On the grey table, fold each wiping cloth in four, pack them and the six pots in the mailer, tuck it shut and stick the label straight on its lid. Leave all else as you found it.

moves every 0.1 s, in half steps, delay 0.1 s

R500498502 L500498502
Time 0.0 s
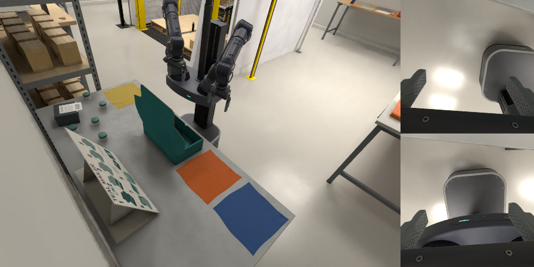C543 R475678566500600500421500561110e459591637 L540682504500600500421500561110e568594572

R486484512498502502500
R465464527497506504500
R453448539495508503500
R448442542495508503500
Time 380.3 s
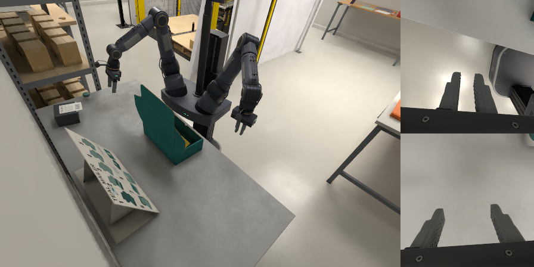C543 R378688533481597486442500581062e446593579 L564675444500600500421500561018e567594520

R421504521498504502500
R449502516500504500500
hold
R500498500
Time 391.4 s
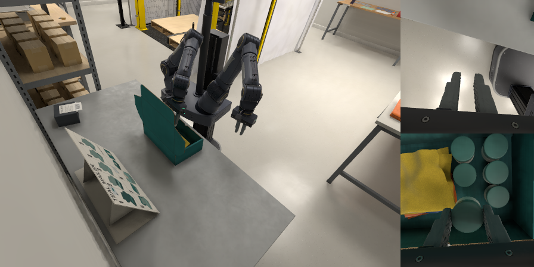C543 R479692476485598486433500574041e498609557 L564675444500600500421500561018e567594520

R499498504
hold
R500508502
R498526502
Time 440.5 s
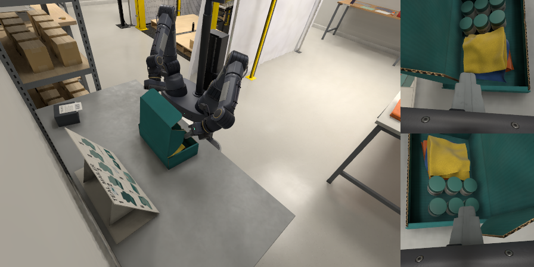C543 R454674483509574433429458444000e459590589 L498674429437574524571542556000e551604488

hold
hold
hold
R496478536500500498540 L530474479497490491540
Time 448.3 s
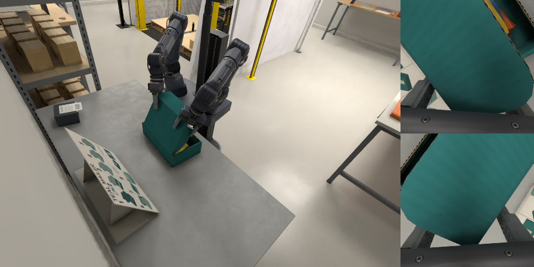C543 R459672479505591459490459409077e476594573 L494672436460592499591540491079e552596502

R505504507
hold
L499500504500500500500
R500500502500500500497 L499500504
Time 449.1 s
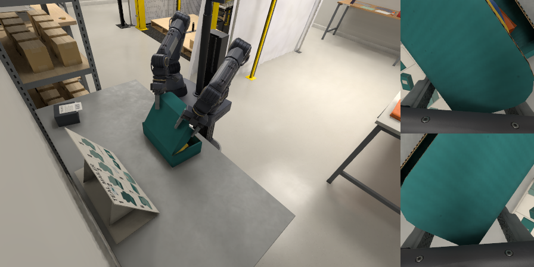C543 R460673479501590457491457410078e479594576 L495673436457590499590543490079e554596504

hold
hold
Re488496500
Re475494502
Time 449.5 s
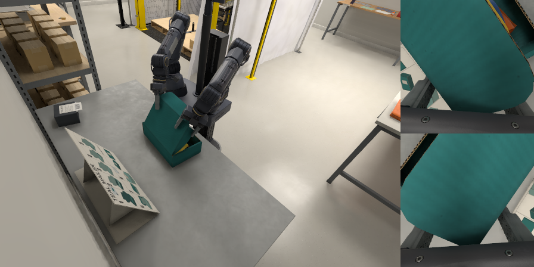C543 R460673480501590457491457410079e479594576 L495673436457590499590543490079e554596504

R502500502e473494506
R509502508495498503500 L507502509497502506500
R518506515491498507500 L515506517496502511500e528500515
R519506517490498509500 L517508517496502511500e539504509
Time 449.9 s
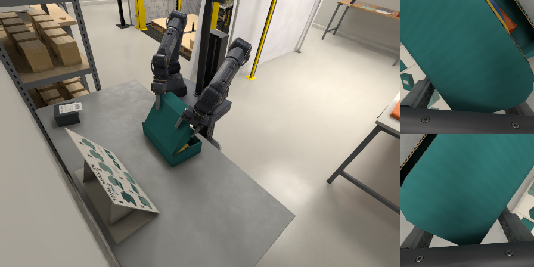C543 R461674480500589455492455411079e475593577 L496674437455589498589545489079e555596505

R514506513493500507500 L512508512497502508500e538508500
R509508508493500505500 L507508509497502506500e535510498
R507508507493498505500 L507508509497502506500e535510498
R507506507495498507500 L507510509497502508500e537512496
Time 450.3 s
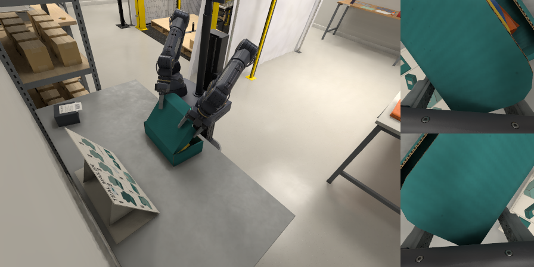C543 R464676482496587450495450414079e478592581 L498675439450586496586550486079e563597506

R507508507495500507500 L507510509497502508500e542516493
R507510507493500507500 L507512509497502508500e544520493
R505510507493500507500 L505512509497502508500e542520493
R505512509490500509500 L505514509494502509500e548526490
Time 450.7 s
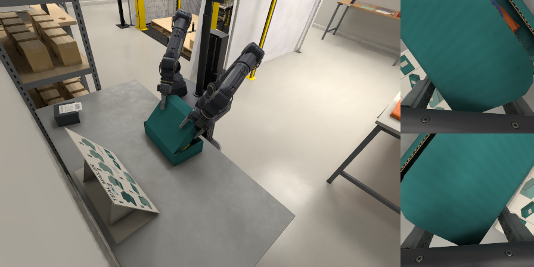C543 R465678483492584446498446416079e481592583 L500678440444583495582554484079e571600505

R507518509488498512500 L507520509494504511500e563536486
R511524510485498516500 L508524512493506515500e574548484
R511526508485498518500 L508526512491506517500e578558485
R509520508487498514500 L507520509491504515500e563552488
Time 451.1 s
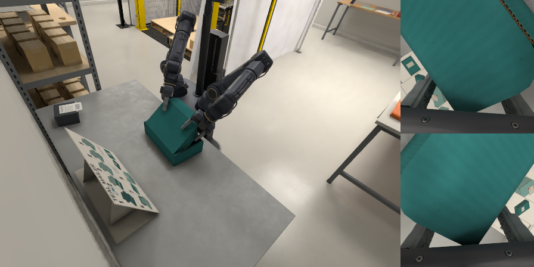C543 R467682485484578439504439421079e488594585 L502682442437577493576561479079e584608503

R503512505 L503512507e536532494
hold
hold
hold
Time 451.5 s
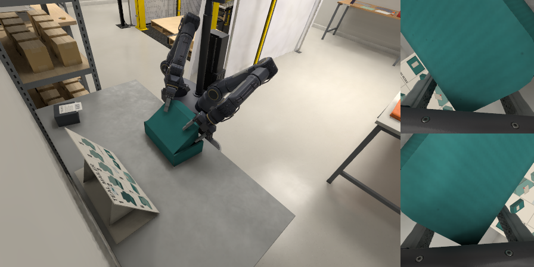C543 R468684485481574436508436424079e493596586 L502684442433573491573564476079e592615501

hold
R494500509 L505498497
R489502516 L510498489e512514492
R489504518 L513498486e516520489
R489506518 L516492489e515518494
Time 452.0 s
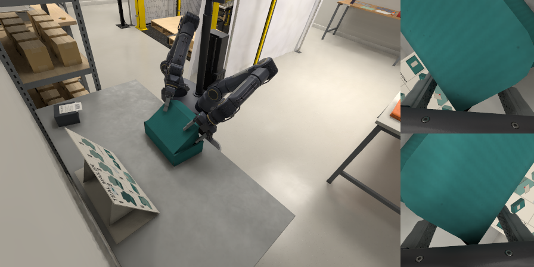C543 R467685486481574436508436424080e492595586 L503684441433574491573564476079e593615501

R491504515 L533468497505492493500e514500523
L551442509509482485500e512486547
L548438516511476482500e503474553
L533450518511476482500e491470543
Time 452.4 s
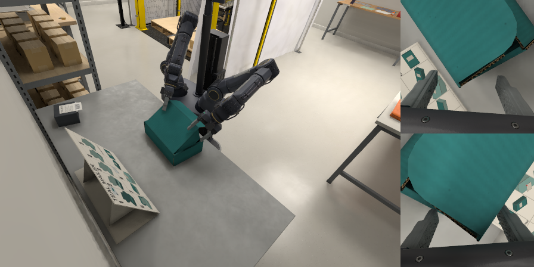C543 R465685489481574436508436424079e490594587 L510678440437577490577561483079e596616505

R500500502500500500500 L517462519511476482500e483470532
L509468522511476482500e480474525
L504474523511478482500e479478517
L500480522511478482500e478480509
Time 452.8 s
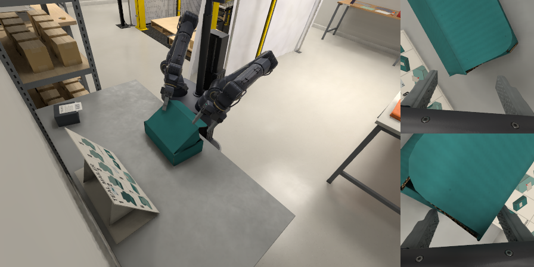C543 R465685489481574435508436424079e490594587 L515669444450585487586551502079e593610513

L494486521511476482500e473480504
L490490523511476482500e470480499
L486496524511476482500e466480494
L482498525511476482500e458476495
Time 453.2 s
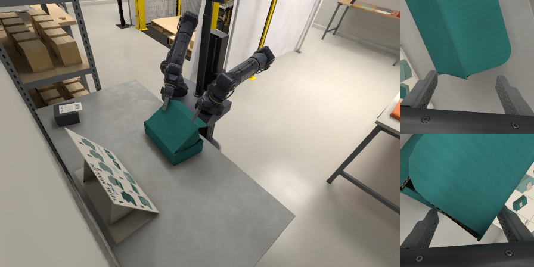C543 R465685489481574435508436424079e491595587 L514666448464592487590538521079e588606514

L475502528512476480500e443468503
L470500532511476482500e427460512
L468500535511476482500
L463502540513476482500
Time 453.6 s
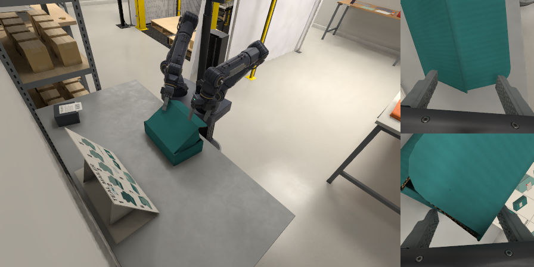C543 R465685489481574435508436424079e491595587 L510667453479597490589524539079e577599515

L460504542511478484500
L459508548511478484500
L458522556511478484500
L459534560511480486500
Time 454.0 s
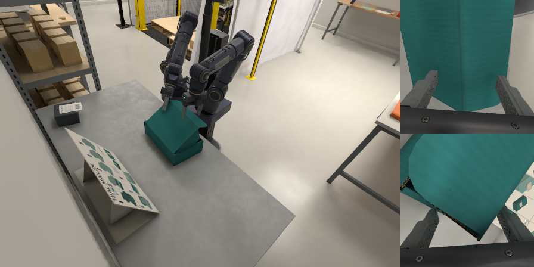C543 R465685489481574435508436424079e491595587 L502668462493600496583508556079e557592520

L475526540506488491500
hold
R502500502
L500498502
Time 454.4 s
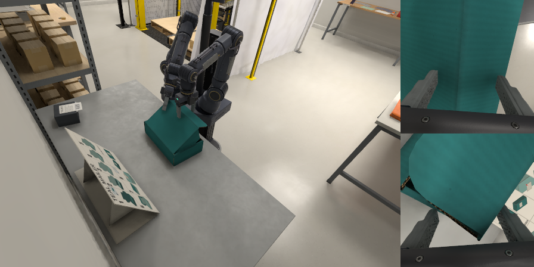C543 R465685489481574435508436424079e491595587 L496673470501600500577499564079e546590525

L500500502
L500506502
L499514504
L497518504497500504500
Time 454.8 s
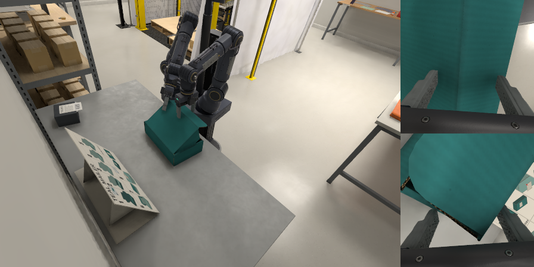C543 R465685489481574435508436424079e491595587 L496673470500600500577500563079e546590525

L498516502495500507500
L496514499490500511500
L494512497487500514500e549506488
L496508497492500511500
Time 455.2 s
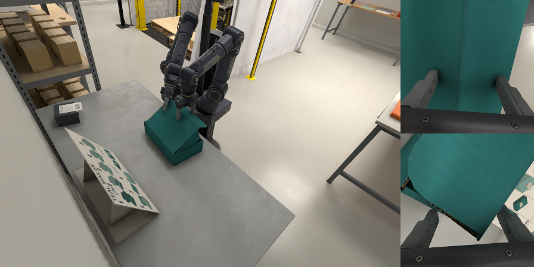C543 R465685489481574436508436424079e491595587 L495677470496600496577505563079e548590524

L498502500497500506500
hold
hold
R495474530508490499500 L500500502
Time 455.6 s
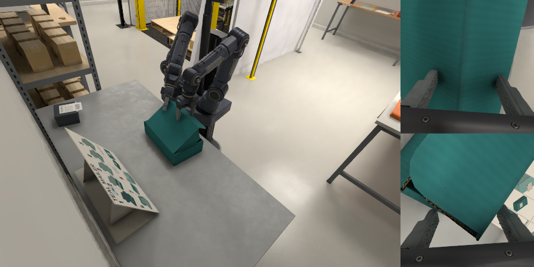C543 R465685489481574436508436424079e491595587 L495678469491599493577511563079e553591523

R493450556518482499500
R491452551522478500500
R490468525524476502500
R481480493524476502500
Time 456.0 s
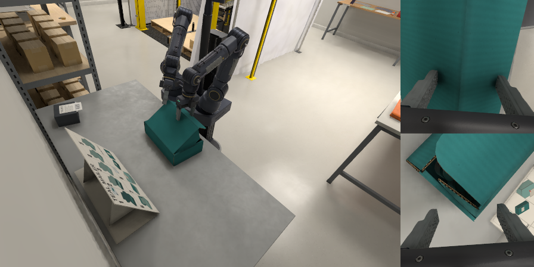C543 R464678496488580442516444419079e481591597 L495678469491599493577511563079e553591523

R470486473524476500500
R464492459522476500500
R463496453522478500500e479508421
R467502444520480499500e491514409
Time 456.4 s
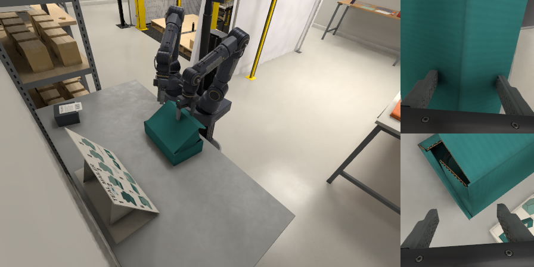C543 R459675492496589455531459415079e470590589 L495678469491599493577511563079e553591523

R473506435518480499500e492522401
R476510423518480499500
R484514416520480499500
R492518415518480499500
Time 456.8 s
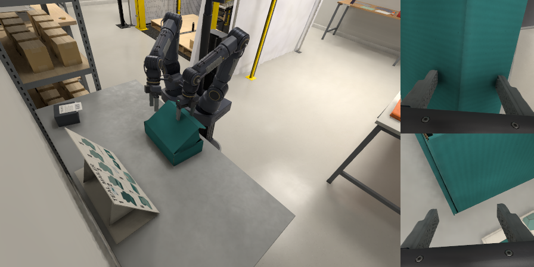C543 R452676478502595469544472415079e468595568 L495678469491599493577511563079e553591523

R498522416518480501500
R505528422514484500500
R513538423512486500500
R518546428510488500500e501584413
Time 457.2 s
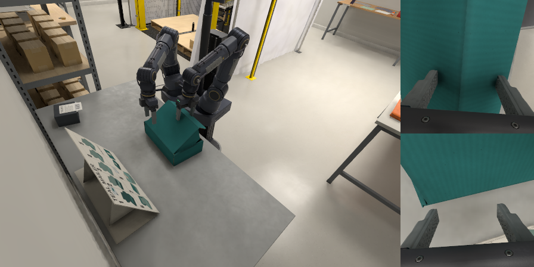C543 R452682460505599484556484419079e466607545 L495678469491599493577511563079e554591523

R522550441508488499500
R518548463506492499500
R513542482
R513540492500498500500
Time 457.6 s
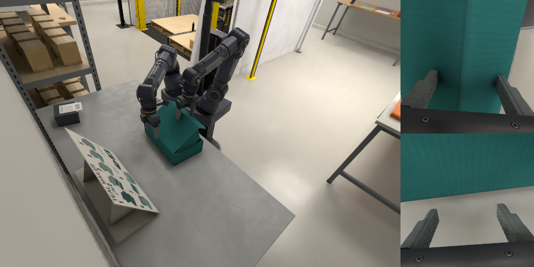C543 R456692447507599492562489422079e465624529 L495678469491599493577511563079e554591523

R512536498
R510534502
R507528505
R503518505
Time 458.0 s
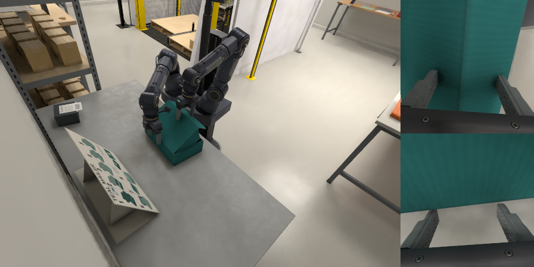C543 R458700446507599492563490423079e466627527 L495678469491599493577511563079e554591523

R502506502
hold
hold
L494506497493502507500
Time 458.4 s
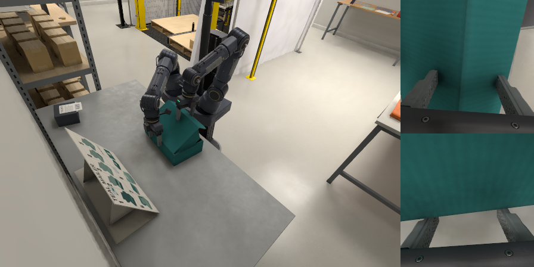C543 R459703446507599492563490423079e467627527 L495678469491599493577511563079e554591523

L487512492487502514500
L485514491490500512500
L485512491495500507500
L483514491497500504500
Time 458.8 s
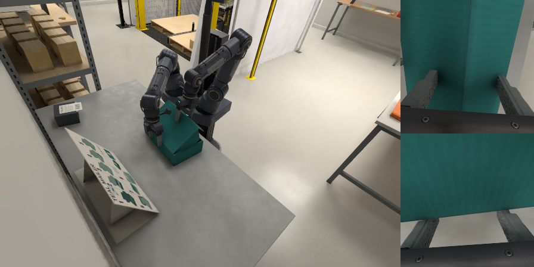C543 R459703446507599492563490423079e467627527 L493680467484598488576520562079e556591522

L485514491
L487512492498500500500
L487512492500500498500
L491508494
